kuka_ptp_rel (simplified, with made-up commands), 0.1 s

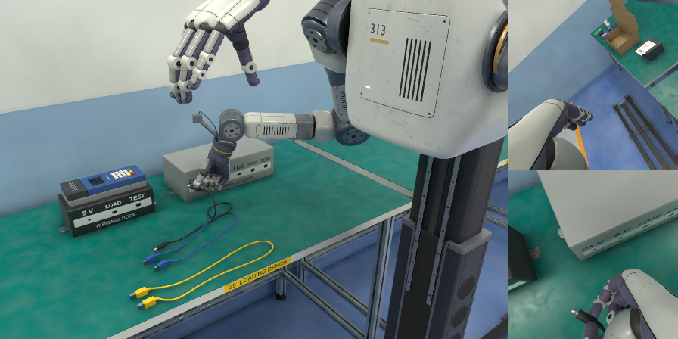R joints -35 12 42 115 25 -72 120, 254 -537 87, 71 10 -69, -53 -58 -62, 1, tips 18 34 107, 19 55 109, 6 45 63, -10 43 56, -22 42 51. L joints 116 14 -86 111 -99 95 -84, 449 -46 526, 0 0 -100, -100 0 0, 96, tips 15 12 123, 21 -106 124, 4 -106 125, -13 -107 122, -28 -104 102. Torso joints 859. Base. Camera 742 472 677, -51 -75 -43, -82 57 -1

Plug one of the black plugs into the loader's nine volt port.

R: PTP_REL {A1 -2.16, A2 -0.16, A3 0.10, A4 0.11, A5 1.44, A6 1.93, A7 4.40}
R: GRIP(0.0)
L: PTP_REL {A1 0.05, A2 -0.05, A3 0.04, A4 -0.10, A5 0.06, A6 0.03, A7 -0.06}
